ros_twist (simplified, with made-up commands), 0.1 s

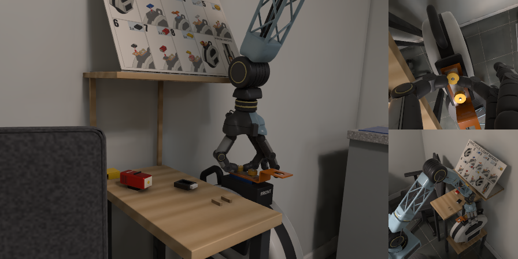R 695 -177 820, 7 -8 -99, -58 -82 3, 14, tips 0 -21 156, 30 97 175, 0 17 159, -30 100 175. Base. Camera 307 559 1059, 60 -79 -15, -79 -61 3

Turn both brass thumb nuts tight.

twist: {linear: {x: 0.001, y: 0.003, z: -0.002}, angular: {x: 0.00, y: 0.00, z: -1.28}}
gripper: {position: 0.000}
thumb: {thumb_x: 0.000, thumb_y: 0.000, thumb_z: 0.000}
index: {index_x: 0.000, index_y: 0.000, index_z: 0.000}
middle: {middle_x: 0.000, middle_y: 0.000, middle_z: 0.000}
ring: {ring_x: 0.000, ring_y: -0.023, ring_z: 0.011}
cmd_vel: {linear: {x: 0.000, y: 0.000}, angular: {z: 0.00}}
